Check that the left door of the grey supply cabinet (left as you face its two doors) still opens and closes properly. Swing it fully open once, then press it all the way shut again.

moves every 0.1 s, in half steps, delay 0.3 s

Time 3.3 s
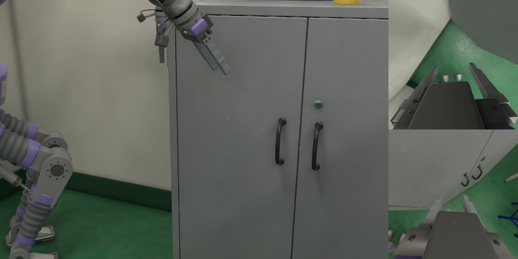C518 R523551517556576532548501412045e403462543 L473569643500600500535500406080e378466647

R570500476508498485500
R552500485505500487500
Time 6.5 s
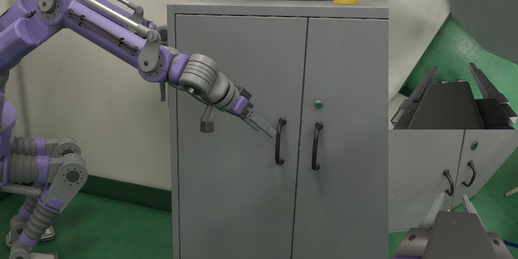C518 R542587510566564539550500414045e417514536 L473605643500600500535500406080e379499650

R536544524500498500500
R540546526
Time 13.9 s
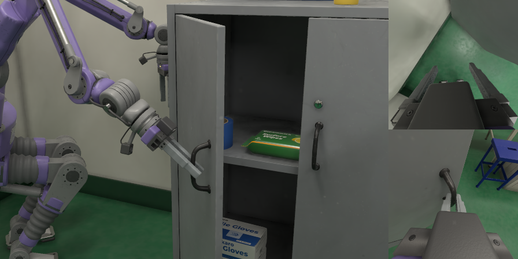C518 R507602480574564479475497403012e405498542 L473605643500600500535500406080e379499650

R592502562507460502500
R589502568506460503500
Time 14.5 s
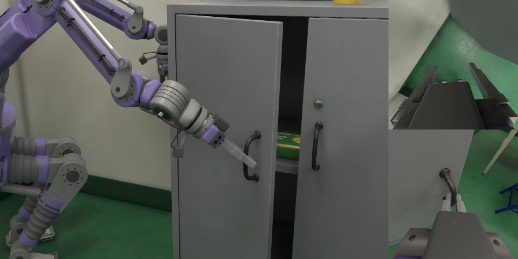C518 R537602496576564513519497402012e416513537 L473605643500600500535500406080e379499650

R541502560506476503500
R530502548506482503500
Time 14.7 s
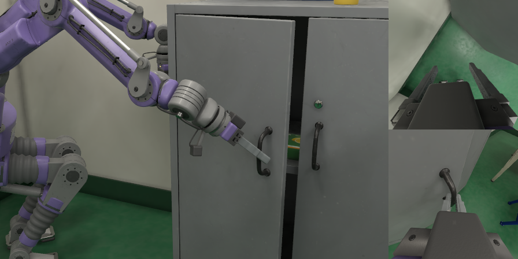C518 R545602504573564523532497405012e420519537 L473605643500600500535500406080e379499649

R521502538506486503500
R514502528504490504500
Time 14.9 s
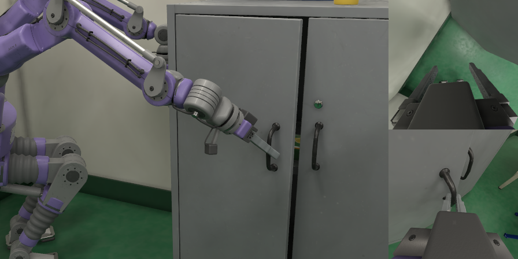C518 R550602511570564531542497409012e422524537 L473605643500600500535500406080e379499649

R509502519504494504500
R505502514504496504500
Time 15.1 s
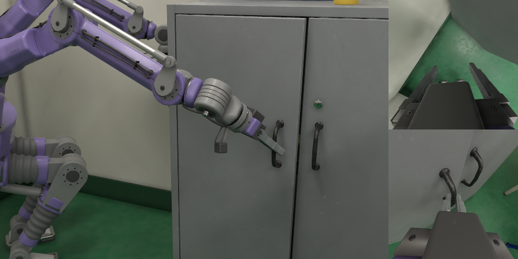C518 R554602516568564536549498413012e423528537 L473605643500600500535500406080e379499650

R502502509
hold
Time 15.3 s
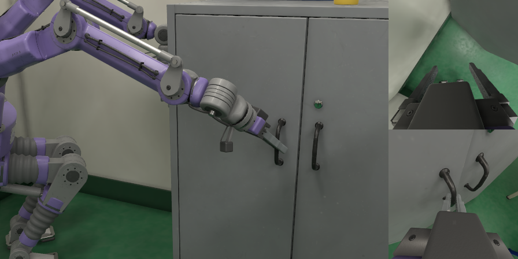C518 R555602518567564538552498414012e424529537 L473605643500600500535500406080e379499650

hold
R500500500500500500500
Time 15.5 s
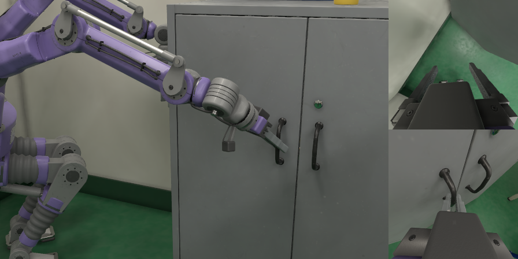C518 R555602518566564539552498415012e424530537 L473605643500600500535500406080e379499649

hold
hold
hold
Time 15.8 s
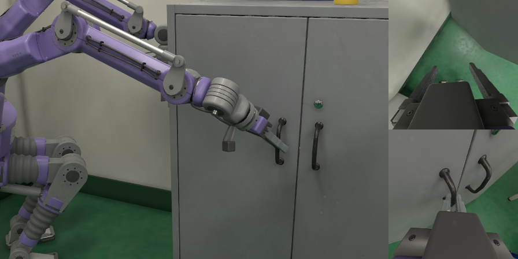C518 R555602518566564538552497415012e424529537 L473605643500600500535500406080e379499650

R500500500501500501523
hold
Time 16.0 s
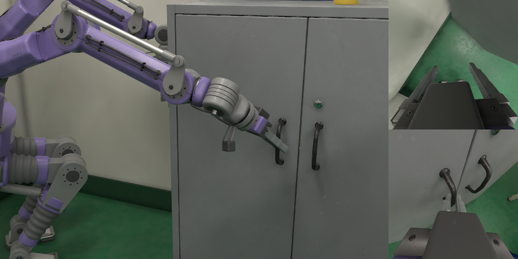C518 R555602518566564538552497415011e424529537 L473605643500600500535500406080e379499650

hold
hold
hold
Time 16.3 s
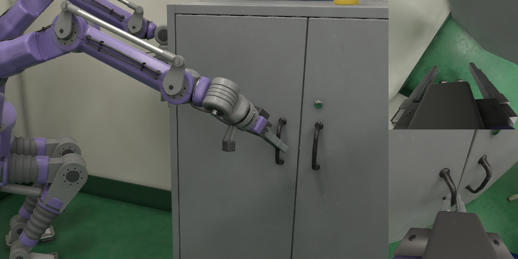C518 R555602518566564538552497415014e424529537 L473605643500600500535500406080e379499650

hold
R497496500501500501500
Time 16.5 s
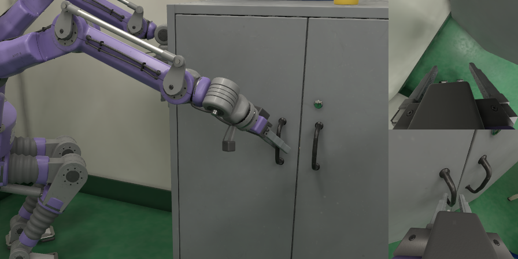C518 R555602518566564539552498415034e424530537 L473605643500600500535500406080e379499650

R487488495504500502500
R474478486504500502514
R460468471
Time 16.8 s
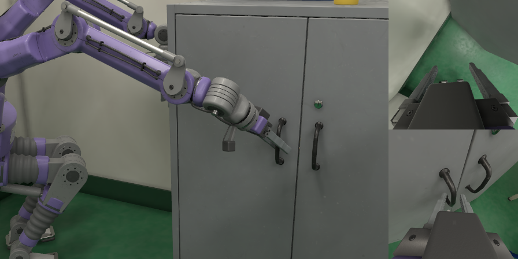C518 R555601518566565539552498415034e424530537 L473605643500600500535500406080e379499650

R452462457500500500540
R449462444500498500540
